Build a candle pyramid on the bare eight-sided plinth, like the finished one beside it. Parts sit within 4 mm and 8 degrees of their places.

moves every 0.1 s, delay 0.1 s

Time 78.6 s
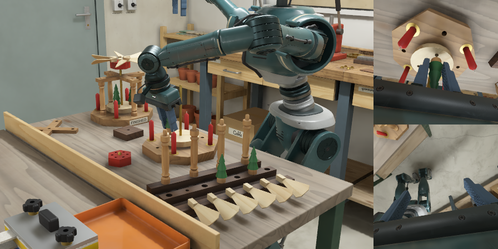C519 R492537704501600501471500596110e526516761 L488606555521596519435500576026e547534528

L499508499
L500509500
L500509500
hold
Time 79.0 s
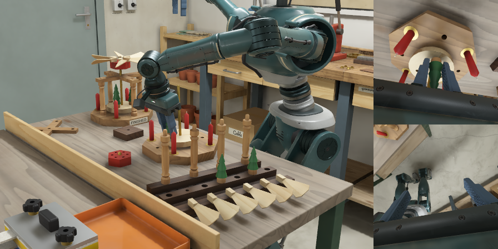C519 R492537704501600501471500596110e526516761 L488609555521596519435500576026e546535528

L500502499
hold
hold
hold
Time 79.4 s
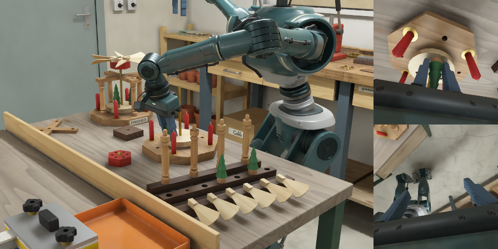C519 R492537704501600501471500596110e526516761 L488610555521596519435500576026e546536528

L499500500500500500512
hold
hold
hold
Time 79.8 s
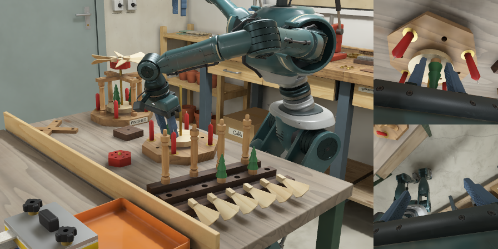C519 R492537704501600501471500596110e526516761 L488611555522596519435500576038e546536528

L501498500
L500487500
L500475500
L500465500
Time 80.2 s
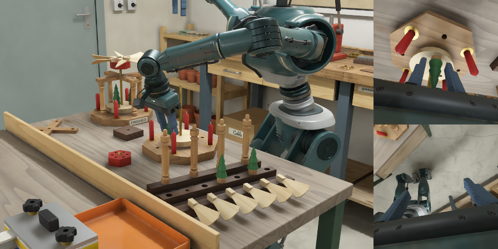C519 R492537704501600501471500596110e526516761 L487607555521596519435500576038e546535528

L501459498500499500500
L506454490500497499500
L513455478501494499500
L521468463501491499500e529489486
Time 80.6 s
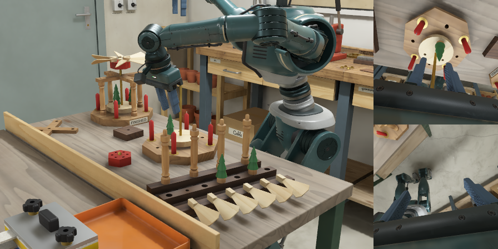C519 R492537704501600501471500596110e526516761 L489589552521596520433500574038e550528527

L527482452502488499500e534496482
L529490447502487498500
L530493446502487498504
L530493447501487498500
